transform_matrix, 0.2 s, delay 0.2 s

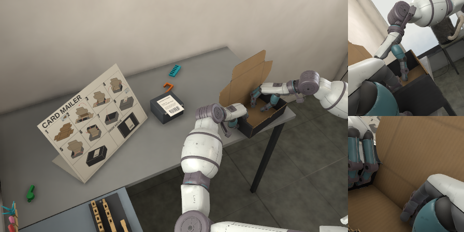R 833 -35 28, 10 28 -95, 78 58 25, 23, tips 22 36 153, 30 80 154, 6 79 154. L 772 119 37, 9 -32 -94, -24 91 -33, 5, tips 21 -48 150, 29 -73 152, 6 -74 152. Base. Camera 91 745 1081, 61 -27 -75, -41 -91 0
right matrix: -0.621 0.777 0.100 0.833 0.767 0.577 0.280 -0.035 0.160 0.250 -0.955 0.028; gripper: 0.023; thumb: 0.022 0.036 0.153; index: 0.030 0.080 0.154; middle: 0.006 0.079 0.154
left matrix: -0.967 -0.240 0.087 0.772 -0.255 0.911 -0.323 0.119 -0.001 -0.335 -0.942 0.037; gripper: 0.005; thumb: 0.021 -0.048 0.150; index: 0.029 -0.073 0.152; middle: 0.006 -0.074 0.152
base: 0.000 0.000 0.000

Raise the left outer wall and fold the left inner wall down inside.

right matrix: -0.621 0.777 0.097 0.834 0.766 0.577 0.283 -0.036 0.163 0.250 -0.954 0.017; gripper: 0.034; thumb: 0.019 0.026 0.155; middle: 0.006 0.081 0.154
left matrix: -0.967 -0.253 0.011 0.775 -0.253 0.966 -0.056 0.117 0.003 -0.057 -0.998 0.037; gripper: 0.000; thumb: 0.025 -0.069 0.142; index: 0.029 -0.055 0.147; middle: 0.007 -0.066 0.150
